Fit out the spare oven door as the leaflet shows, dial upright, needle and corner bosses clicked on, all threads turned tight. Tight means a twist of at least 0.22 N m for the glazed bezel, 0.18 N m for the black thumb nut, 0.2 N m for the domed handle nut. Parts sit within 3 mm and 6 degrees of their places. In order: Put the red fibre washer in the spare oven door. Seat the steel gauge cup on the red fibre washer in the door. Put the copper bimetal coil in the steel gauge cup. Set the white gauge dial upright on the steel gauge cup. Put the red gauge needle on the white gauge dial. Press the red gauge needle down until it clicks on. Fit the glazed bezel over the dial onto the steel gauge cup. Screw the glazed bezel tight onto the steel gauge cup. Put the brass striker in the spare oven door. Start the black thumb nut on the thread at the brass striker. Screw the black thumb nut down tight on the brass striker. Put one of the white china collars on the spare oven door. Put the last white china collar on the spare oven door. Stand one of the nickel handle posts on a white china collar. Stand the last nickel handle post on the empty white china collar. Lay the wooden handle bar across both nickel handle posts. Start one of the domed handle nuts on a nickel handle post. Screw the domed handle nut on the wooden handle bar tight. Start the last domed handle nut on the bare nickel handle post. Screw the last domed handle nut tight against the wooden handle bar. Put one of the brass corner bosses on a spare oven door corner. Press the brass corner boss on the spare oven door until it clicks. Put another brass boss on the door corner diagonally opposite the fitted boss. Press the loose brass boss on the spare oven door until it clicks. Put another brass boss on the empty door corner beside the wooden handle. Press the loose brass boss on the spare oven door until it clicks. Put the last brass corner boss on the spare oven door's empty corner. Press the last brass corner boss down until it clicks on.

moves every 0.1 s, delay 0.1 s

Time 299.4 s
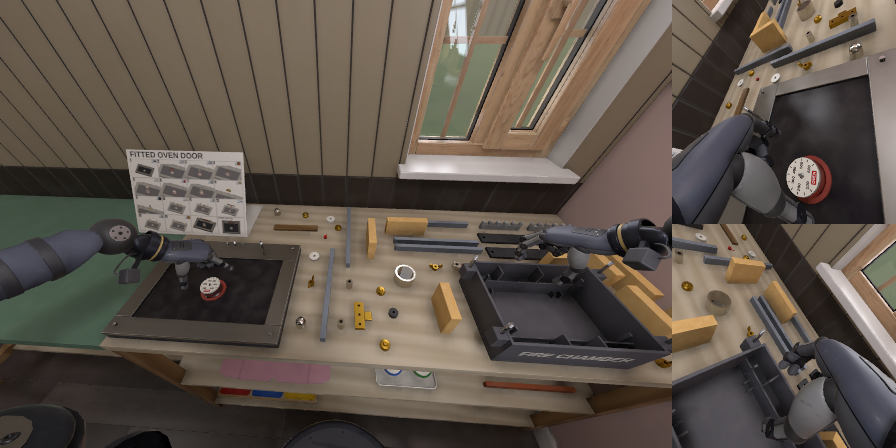C542 R617604327500600500455500589063t515508624i523586626m506586625r490540566l479539560e639563228 L416629340500600500413500450067t515510624i515399625m506456574r490460566l479460559e365557260 E508542

L530488522t500489495i500511486
L541497531t500489489i501511485
L544503534t501488484i502510488
L544505534499493499500t501489487i502510495
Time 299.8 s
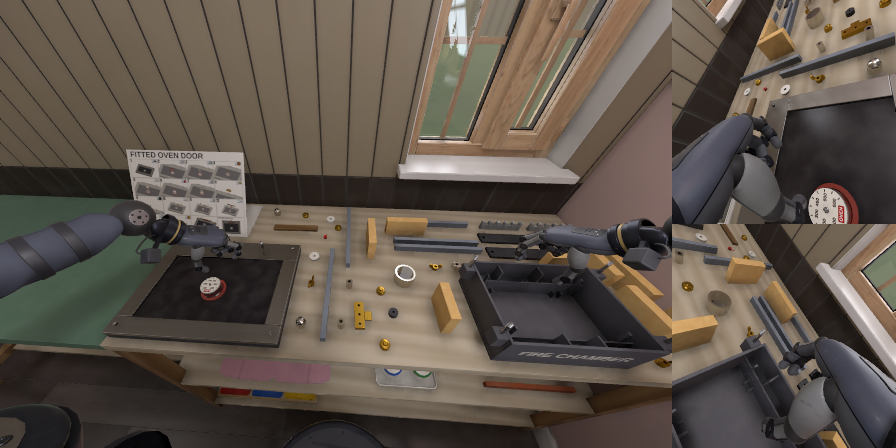C542 R617604327500600500455500589063t515508624i523586626m506586625r490540566l479539560e639563228 L427623348500600500413500450039t515492619i515421612m506456574r490460566l479460559e368564270 E508542

L543506533498482499500t501488492i501510499
L541507530498472499500t500490498i500505500
L537507528499467498500t501490499i500505500e520511528
L534507525499464497500t500498500i501503499
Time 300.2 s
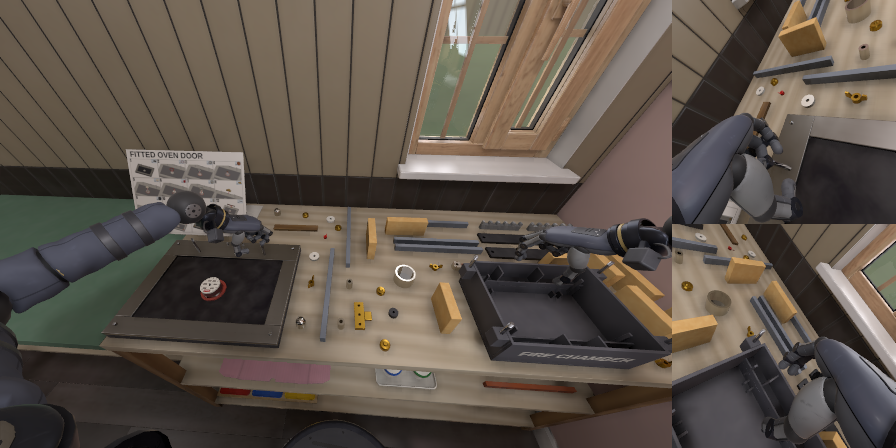C542 R617604327500600500455500589063t515508624i523586626m506586625r490540566l479539560e639563228 L445626362501600497427499431019t517478606i517432608m506456574r490460566l479460559e377573285 E508542

L531506524500463497500t501492496i503513494m500500498r500500498l500500498
L529506522500463497500t501500500i500502500m500500501r500500501l500501501
L528507521500464497500t500499501m500500501r500500501
L527507521500464497500t500496500i500502501m501500500r500499500l500500501
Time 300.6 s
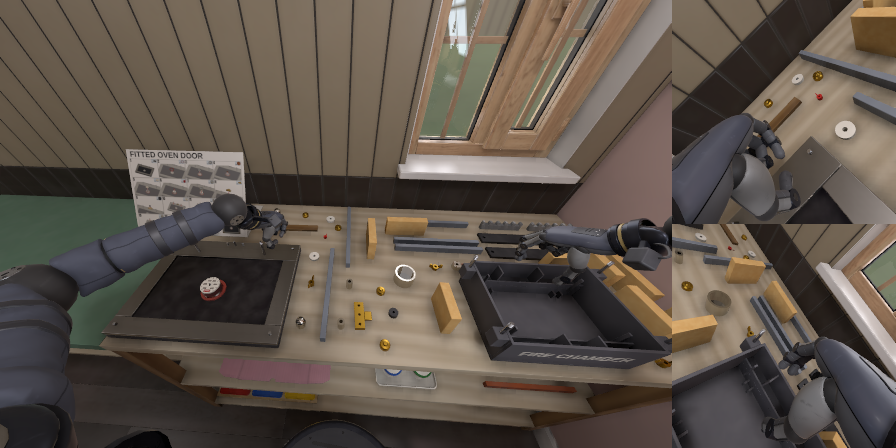C542 R617604327500600500455500589063t515508624i523586626m506586625r490540566l479539560e639563228 L459629372507600497472500404007t518470604i519440604m506456573r490460565l479461558e388579297 E508542

L527508521501463497500t501485494i502514493m500500497r500500497l501500498
L527508520501463497500t500501500i499498501m499500500r500501500l501500500e547515526
L528509520501464497500t500505502m499500501r500500501e552512525
L529510521502464497500i498490504m500500502l500500501e558512523
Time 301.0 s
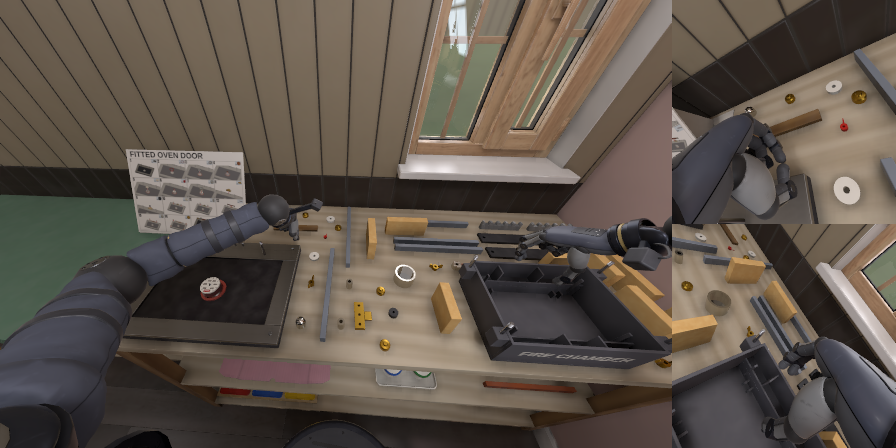C542 R617604327500600500455500589063t515508624i523586626m506586625r490540566l479539560e639563228 L472632381512599503525500403000t518463603i519445604m506457572r490460565l479461559e406587308 E508542

L531511522502464498500e566510521
L532513523502465498500e571505517
L532517523502468498500e574500512
L524519517502476499500
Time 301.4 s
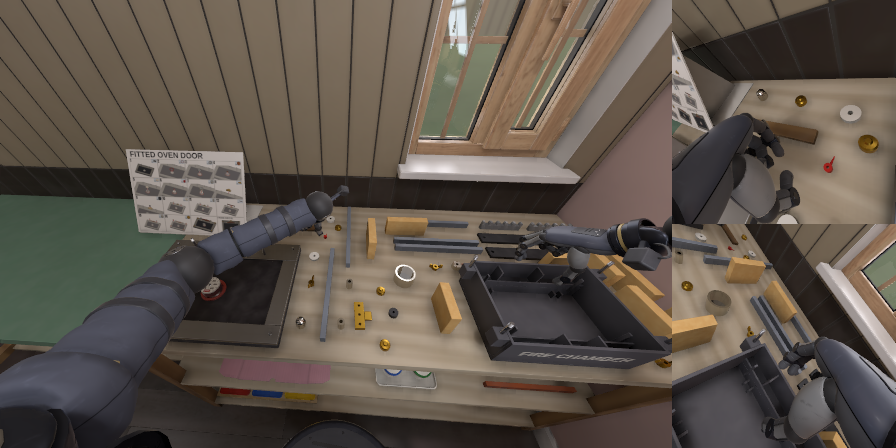C542 R617604327500600500455500589063t515508624i523586626m506586625r490540566l479539560e639563228 L485636391513598512570499429009t518470606i518435608m506457574r490460566l479461560e433590316 E508542

L513520508502486500500
L504516503501493500500
hold
hold
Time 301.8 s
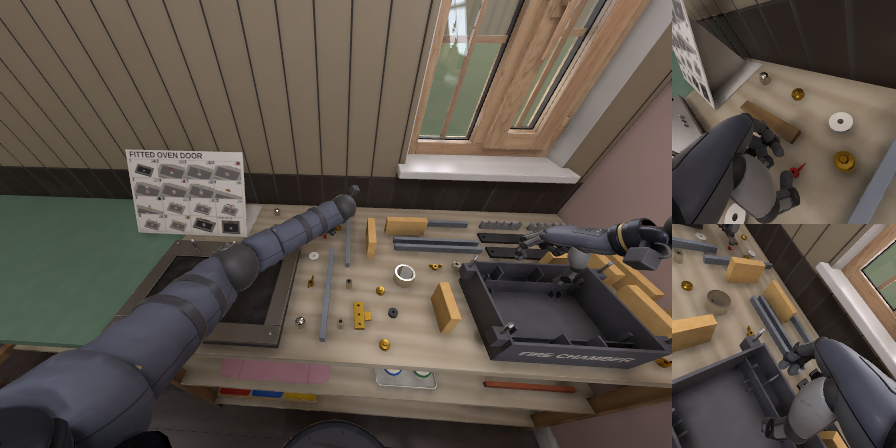C542 R617604327500600500455500589063t515508624i523586626m506586625r490540566l479539560e639563228 L492643396510598517585500448009t518470606i518435608m506457574r490460566l479461560e452590317 E508542

hold
hold
hold
hold
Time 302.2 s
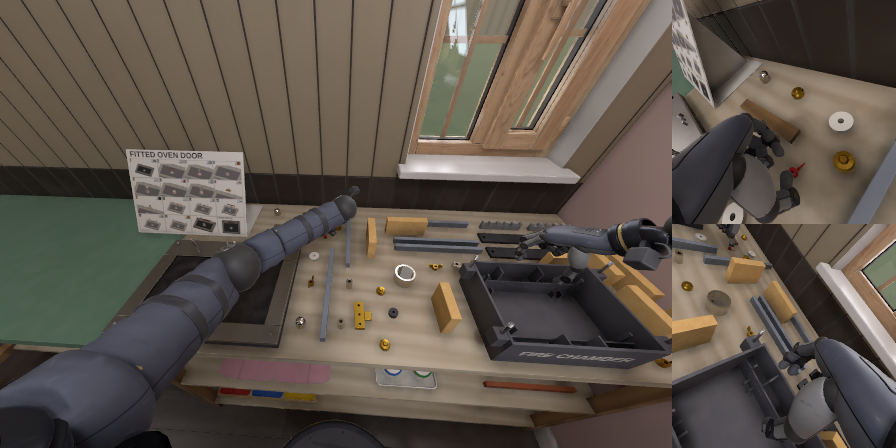C542 R617604327500600500455500589063t515508624i523586626m506586625r490540566l479539560e639563228 L492644396510598517586500449009t518470606i518435608m506457574r490460566l479461560e452590317 E508542

L499501500
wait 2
L499501499
L500507499
L501514499
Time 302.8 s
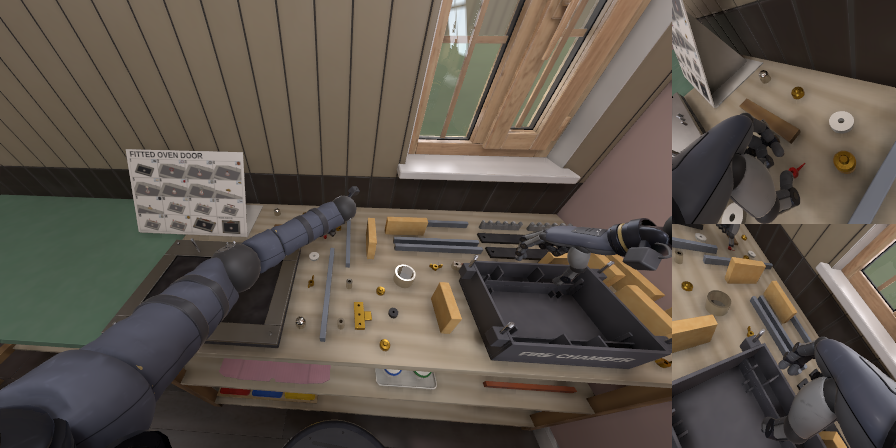C542 R617604327500600500455500589063t515508624i523586626m506586625r490540566l479539560e639563228 L492644396510598517586500448009t518470606i518435608m506457574r490460566l479461560e452591317 E508542

L502517499
L501515500
L500509500
hold
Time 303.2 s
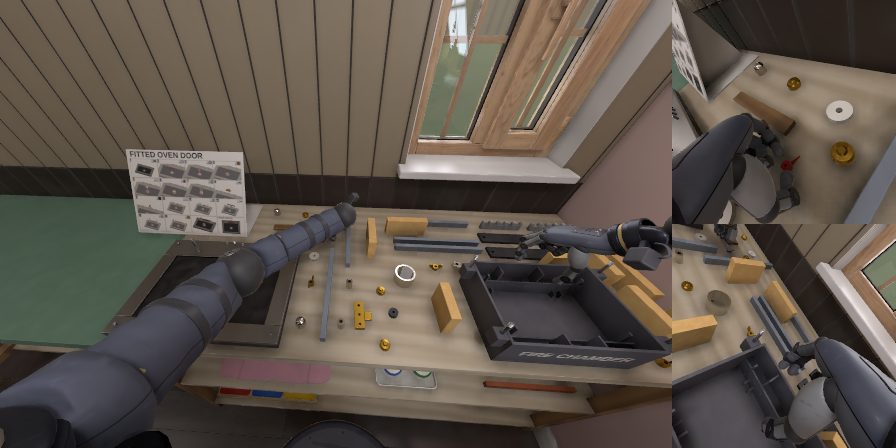C542 R617604327500600500455500589063t515508624i523586626m506586625r490540566l479539560e639563228 L492651396510598517586500449009t518470606i518435608m506457574r490460566l479461560e454593316 E508542

hold
hold
Lt500495500i501505500
hold
L500501500i501505500
